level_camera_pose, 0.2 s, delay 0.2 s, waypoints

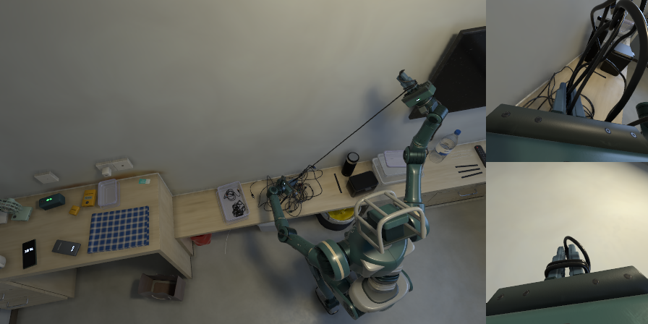R 561 973 927, -69 -48 54, 48 -87 -15, 9. L 207 1862 931, 74 39 56, 60 1 -80, 5. Base. Camera 1998, -6 86 50, 100 7 0
R640743482431452554548413485009 L552966483574539556560501420005 B500500500

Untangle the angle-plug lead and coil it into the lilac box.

R640743482430454554546412484000 L552966483574539556560501420000
